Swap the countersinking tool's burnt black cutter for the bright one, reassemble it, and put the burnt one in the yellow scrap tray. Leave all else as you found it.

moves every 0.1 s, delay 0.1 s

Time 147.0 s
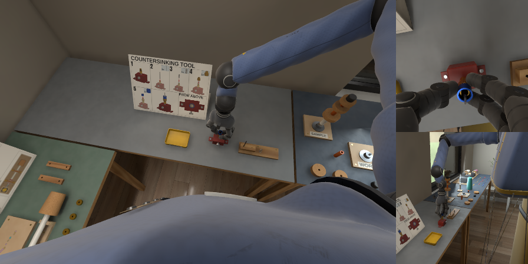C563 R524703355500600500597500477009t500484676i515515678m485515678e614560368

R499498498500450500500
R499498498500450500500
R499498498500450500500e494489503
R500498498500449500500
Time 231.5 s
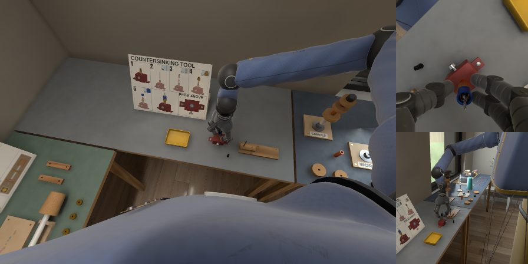C563 R525704354500600500442500581026t500476677i515525678m485524678e626584357

hold
Rm500499500
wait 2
R501490501e502486503
R502480502e502471508
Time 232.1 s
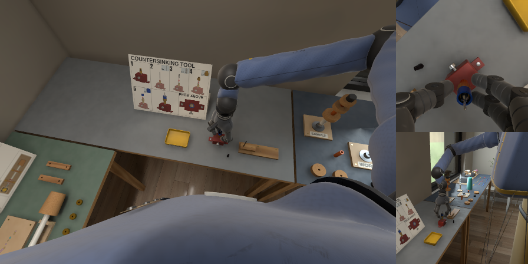C563 R525703354500600500442500581025t500476676i515523678m485523678e626582357

R501467501e503468507
R500460498501499500500t500504500i500496500m500496500e506470504
R503462490503493501500t500503499i500497499m500498499e509462503
R509471481506487501500t500512496i500491497m500491497e514468498
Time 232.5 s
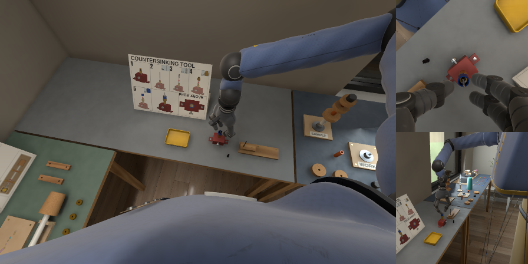C563 R526689353499600503439497579020t500478676i515521678m485521678e627567360

R515483471508484502500t500503499i500497499m500498499e524485487
R519494464508484502500t500509497i500493498m500493498e532504478
R517506467508484502500t500498501i500501501m500502501e536523471
R513517474508484502500t500505499i500496499m500497500e536531467
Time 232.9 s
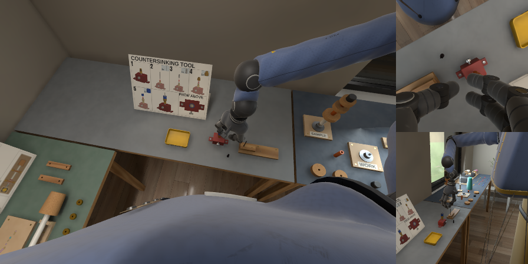C563 R533686342494599514422486561007t500486674i515515676m485516676e638568353

R509529480508483503500t500493503i500504502m500503502e537532461
R506538485509483503500e539534454
R504543489508485502500t500494502e538535453
R503542494507488502500e534531453
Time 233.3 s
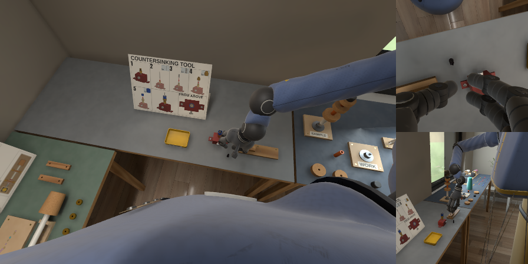C563 R536701335487596523411478539015t500480676i515518678m485518678e650582339

R501532497505492502500e527521463
R500521499503496502500e519512474
R499510500
hold
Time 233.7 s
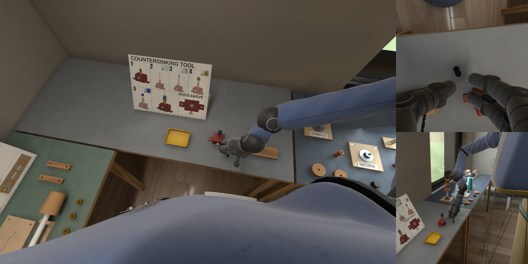C563 R536711335484595526408476531016t500480676i515519678m485518678e655589330

hold
hold
hold
hold
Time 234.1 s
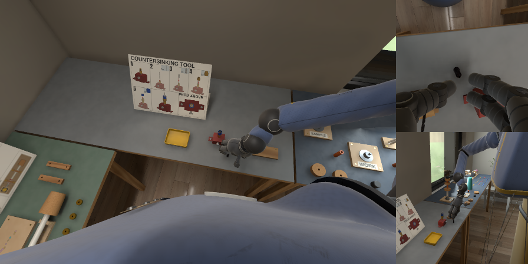C563 R536711335483595526408475531016t500480676i515519678m485518678e656589329

hold
R498499500
hold
hold
hold
